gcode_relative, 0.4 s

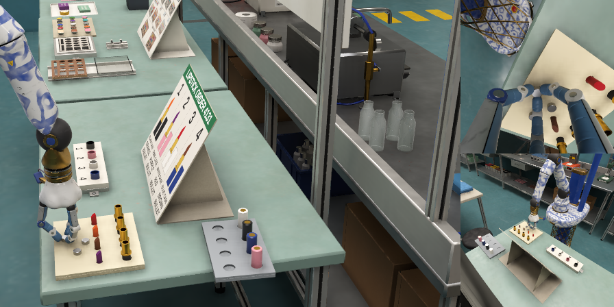R 379 -59 30, 0 1 -100, 100 1 0, 13, tips 0 -15 145, 12 7 145, -13 7 145. Base. Camera 418 -1474 883, 22 88 -43, 97 -24 0

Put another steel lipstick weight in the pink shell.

G91 G1 X9.3 Y40.9 Z47.6 A0.0 B0.0 C0.0 S0.0
